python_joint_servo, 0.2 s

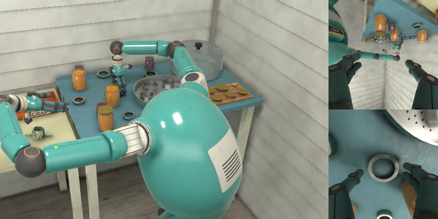R joints 105 72 -72 86 95 -88 -117, 580 -292 35, 0 0 -100, -90 43 0, 88, tips 0 -54 146, 12 52 147, -12 52 147. L joints 79 96 -41 98 -15 73 14, 465 213 248, -9 -93 -34, 100 -9 0, 101, tips 0 60 146, 12 -58 147, -12 -58 147. Torso joints 373. Base. Camera -569 1026 1058, 45 -70 -55, -82 -57 5
right.servo_j([1.830, 1.253, -1.260, 1.497, 1.654, -1.543, -2.035])
right.gripper.move(0.088)
right.move_thumb(0.000, -0.054, 0.146)
right.move_index(0.012, 0.052, 0.147)
right.move_middle(-0.012, 0.052, 0.147)
left.servo_j([1.387, 1.671, -0.721, 1.708, -0.254, 1.278, 0.244])
left.gripper.move(0.101)
left.move_thumb(0.000, 0.060, 0.146)
left.move_index(0.012, -0.058, 0.147)
left.move_middle(-0.012, -0.058, 0.147)
torso.move(0.373)
base.move(0.000, 0.000, 0.000)

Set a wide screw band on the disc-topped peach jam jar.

right.servo_j([1.808, 1.248, -1.262, 1.503, 1.636, -1.515, -2.037])
right.gripper.move(0.089)
left.move_index(0.012, -0.058, 0.146)
left.move_middle(-0.012, -0.058, 0.146)
